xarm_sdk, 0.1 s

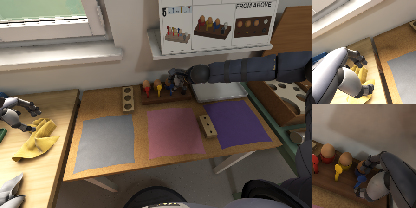R 616 -184 106, 12 27 -96, 99 -6 11, 42, tips 15 18 125, 24 75 125, 7 75 125, -10 40 66, -21 39 59. L 430 350 213, 3 -17 -98, -98 -17 0, 50, tips 15 -16 124, 24 -81 125, 6 -81 125, -10 -40 65, -21 -39 59. Base. Head -10 52. Camera 124 -13 609, 61 -11 -79, -17 -98 0
right.set_servo_cartesian([616.0, -184.2, 106.2, 173.5, -15.8, 88.4])
right.set_gripper_position(372)
right.move_thumb(15.0, 18.3, 124.5)
right.move_index(23.7, 75.3, 125.3)
right.move_middle(6.8, 75.4, 124.8)
right.move_ring(-9.6, 40.5, 66.0)
right.move_little(-21.0, 39.2, 59.2)
left.set_servo_cartesian([429.7, 350.0, 212.9, -180.0, -10.1, -80.0])
left.set_gripper_position(438)
left.move_thumb(15.3, -16.2, 124.1)
left.move_index(23.6, -80.8, 125.4)
left.move_middle(5.9, -80.6, 124.9)
left.move_ring(-9.8, -40.1, 65.0)
left.move_little(-21.1, -39.2, 58.8)
base.move(0.0, 0.0, 0.0)
head.move(-10.0, 52.0)

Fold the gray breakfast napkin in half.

right.set_servo_cartesian([615.3, -184.9, 113.1, 172.1, -15.6, 88.8])
right.set_gripper_position(373)
right.move_thumb(15.1, 18.5, 123.6)
right.move_middle(6.7, 75.4, 124.8)
right.move_ring(-9.7, 40.6, 65.2)
right.move_little(-21.6, 39.2, 58.7)
left.set_servo_cartesian([429.4, 350.1, 212.6, -180.0, -10.1, -80.0])
left.set_gripper_position(399)
left.move_thumb(15.3, -16.7, 124.4)
left.move_index(23.5, -77.5, 125.4)
left.move_middle(5.9, -77.4, 124.9)
left.move_ring(-9.9, -40.1, 65.8)
left.move_little(-21.0, -38.9, 60.1)
